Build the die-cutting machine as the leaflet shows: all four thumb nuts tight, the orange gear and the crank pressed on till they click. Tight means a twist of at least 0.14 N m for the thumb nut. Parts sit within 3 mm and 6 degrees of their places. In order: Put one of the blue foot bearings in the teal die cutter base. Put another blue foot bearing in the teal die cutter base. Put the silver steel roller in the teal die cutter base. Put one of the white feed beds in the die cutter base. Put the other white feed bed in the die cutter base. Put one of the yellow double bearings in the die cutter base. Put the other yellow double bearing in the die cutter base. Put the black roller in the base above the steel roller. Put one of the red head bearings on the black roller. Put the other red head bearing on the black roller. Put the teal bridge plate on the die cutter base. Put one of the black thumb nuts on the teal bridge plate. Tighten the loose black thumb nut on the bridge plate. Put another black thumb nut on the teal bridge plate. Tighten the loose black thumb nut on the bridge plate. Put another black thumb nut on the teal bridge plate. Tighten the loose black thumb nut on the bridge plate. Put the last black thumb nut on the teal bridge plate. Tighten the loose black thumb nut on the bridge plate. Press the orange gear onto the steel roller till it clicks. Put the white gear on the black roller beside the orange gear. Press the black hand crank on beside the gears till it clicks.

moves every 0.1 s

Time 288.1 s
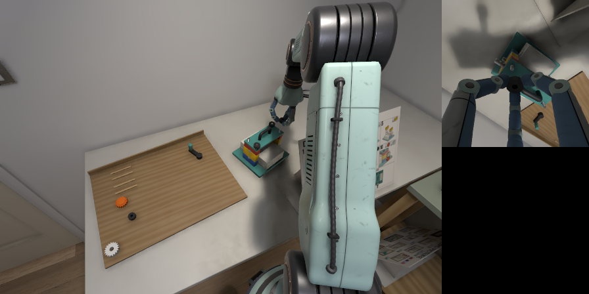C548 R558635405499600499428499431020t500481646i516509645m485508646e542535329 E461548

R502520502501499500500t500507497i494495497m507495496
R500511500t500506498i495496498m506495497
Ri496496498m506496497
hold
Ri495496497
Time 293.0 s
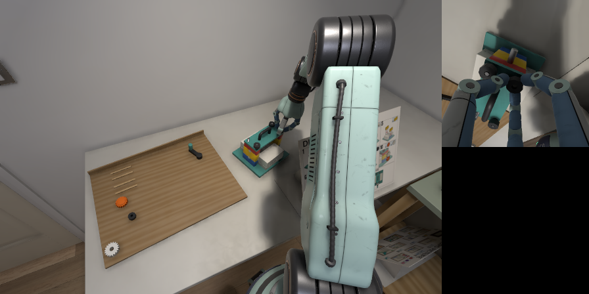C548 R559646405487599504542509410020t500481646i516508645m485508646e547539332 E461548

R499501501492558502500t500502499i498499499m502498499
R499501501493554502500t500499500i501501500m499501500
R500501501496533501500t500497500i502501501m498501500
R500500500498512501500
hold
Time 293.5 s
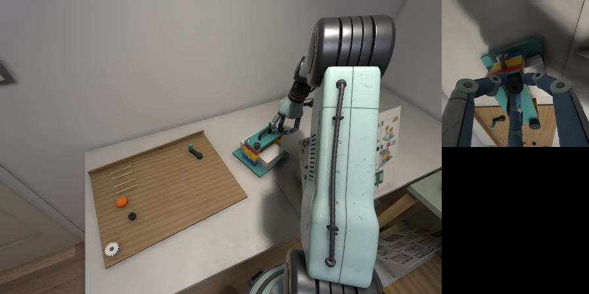C548 R558646405486599504480501402025t500478646i518510646m483510647e547539332 E461548

R500500500500500500500
hold
R500499500501499500500m500500499
R500497500501492500500i499500500
R501494500502482499500
R501494500505466498500
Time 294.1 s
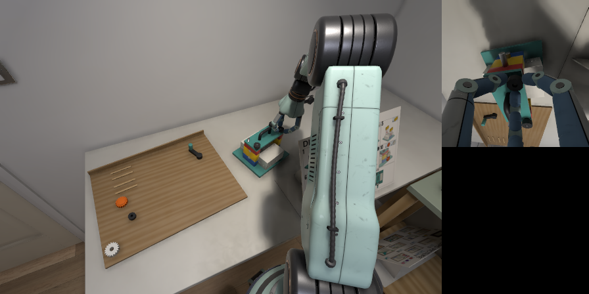C548 R559645405486599504500504400025t500478646i518510646m483510646e547538332 E461548

R501496500507451498500
R500498500507443498500
R500499500507442498500i500499500m498501501
R500500500507442499500i501500500
R500500500508442499500i501501500
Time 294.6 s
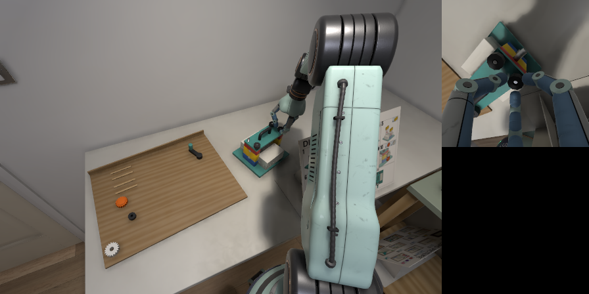C548 R559644405486599503587514452027t500478646i518510646m482510647e547538331 E461548

R500500500508441498500i501501500
R500500500508442498500
R500500500508442498500
R500500500507442498500
R500500500507441498500
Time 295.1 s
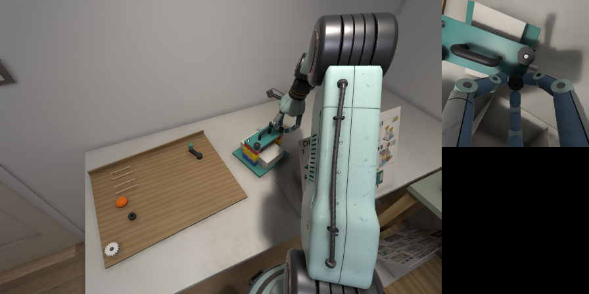C548 R559644405487599504582509557027t500478646i519511646m481511647e547538331 E461548

R500500500508441498500
R500500500508443499500
R500500500507442498500
R500500500507442498500
R500500500508442498500
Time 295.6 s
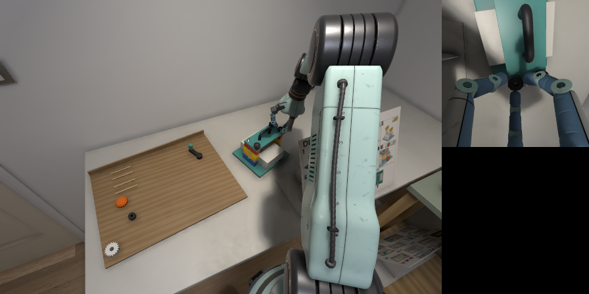C548 R559644405487599504487495599027t500478646i519511646m481511647e547538331 E461548

R500500500508442498500
R500500500507442498500
R500500500507442498500
R500500500508443498500
R500500500508442498500
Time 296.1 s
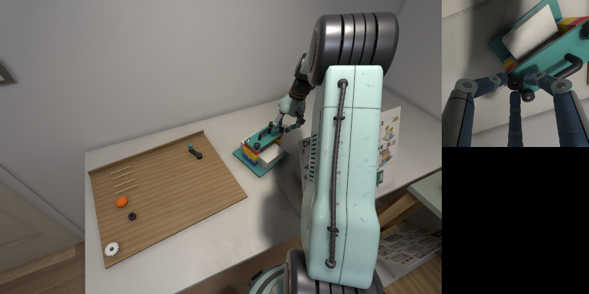C548 R559644405487599504407486534027t500478646i519511646m481511647e547537331 E461548

R500501500508441498500
R500502500508441498500
R500504500507442498500t500504500i497498500m505497500
R499505500507443498500
R499505500507446498500t500504500i496498500
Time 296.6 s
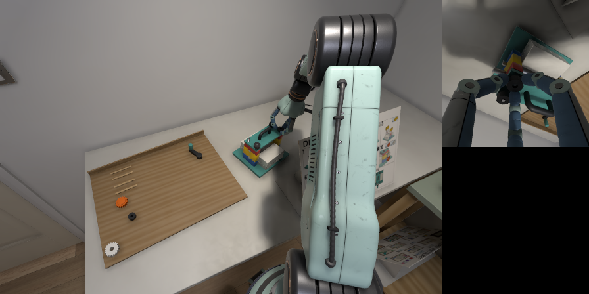C548 R558645405487599504428493431023t500481647i517510646m483509648e547538332 E461548

R499504500505466499500t500499500i496498500m500501499
R500502500502488500500t500503498i497497498m505498497
Rt500507497i493495496m509495495
Rt500510496i491493494m513493494
Rt500507498i494495497m508495497
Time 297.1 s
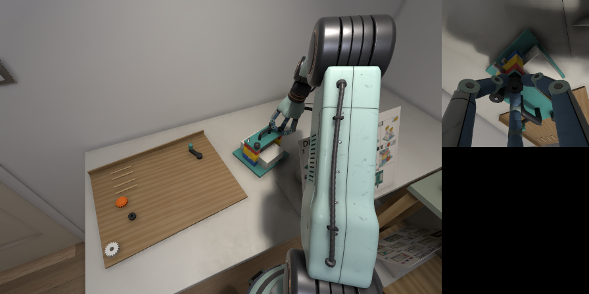C548 R558646405486599504443496418020t500481646i515510646m485509646e547539332 E461548

Rt500506498
R499500500498513500500i495494497
R499500500495535501500
R500500500494550502500
R501501500493555502500t500507497i492496497
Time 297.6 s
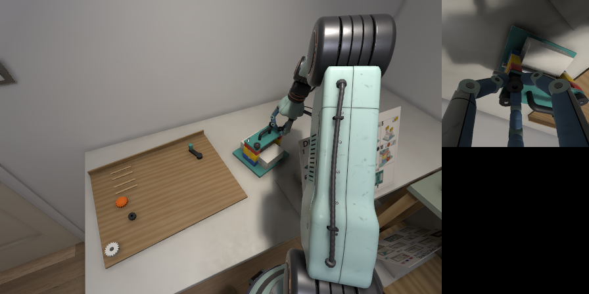C548 R558646406487599505409490460021t500481646i517508646m486509647e547538332 E461548

R500501500492555502500t500508497i491496496m507493496
R500500500492555502500t500508496i489495495m508492495
R500500499492555502500t500509496i489494494m508491495
R500501499493556502500
R500501499493556502500t500508497
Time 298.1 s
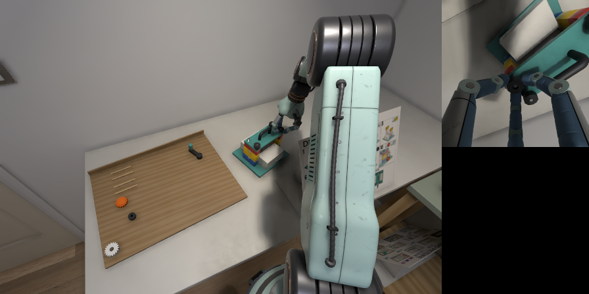C548 R558646406487599505421487560020t500482646i516509646m486509646e547538332 E461548

R500500499492555502500
R500500499492555502500
R499501499492555502500
R499500499493555502500
R499501499493555502500i489493494m507490496
